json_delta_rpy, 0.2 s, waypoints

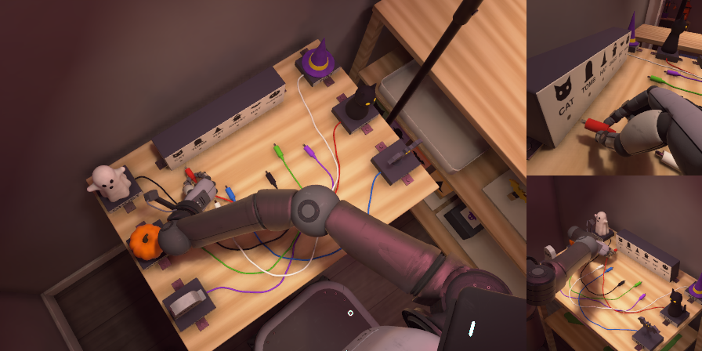R 596 21 38, 66 -7 -75, -10 -100 0, 3, tips 14 29 104, 14 50 106, 5 38 53, -9 36 47. Base. Camera 270 95 1064, 21 -19 -96, -63 -77 1

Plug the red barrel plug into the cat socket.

{"arm": {"position": {"x": 4.5, "y": 0.2, "z": -2.9}, "rotation": {"roll": 0.1, "pitch": -0.2, "yaw": 0.2}, "grip": 0.00, "thumb": {"thumb_x": 2.0, "thumb_y": 11.9, "thumb_z": -4.0}, "index": {"index_x": 1.5, "index_y": -12.5, "index_z": -5.0}, "middle": {"middle_x": 0.0, "middle_y": 0.0, "middle_z": -0.1}, "ring": {"ring_x": 0.0, "ring_y": -0.4, "ring_z": 0.2}}, "base": {"forward": 0.0, "left": 0.1, "turn_left": 0.0}}
